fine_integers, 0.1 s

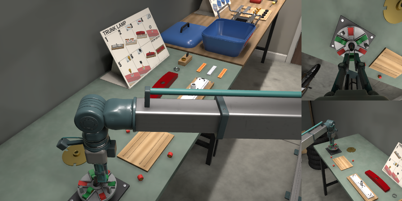R 858 206 104, 0 0 -100, 22 -97 0, 13. Base. Camera 607 626 721, 20 -78 -60, -97 -25 0
85826,20579,10368,-31209,-3522,-12,1289,0,0,0

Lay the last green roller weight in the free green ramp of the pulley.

85827,20578,8368,-31209,-3521,-9,607,-3,-5,-1
